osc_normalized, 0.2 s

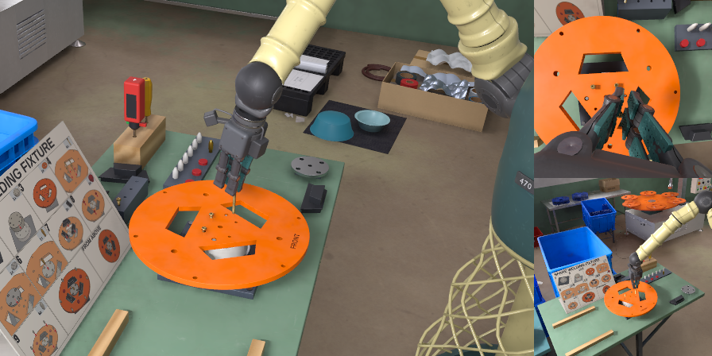R 759 -264 178, 11 -18 -98, -87 -50 -1, 9. Base. Camera 1308 813 911, -44 -74 -51, -88 46 9

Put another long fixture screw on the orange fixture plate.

[-0.016, 0.022, -0.003, 0.000, 0.000, 0.000, 1.00, 0.000, 0.000, 0.000]
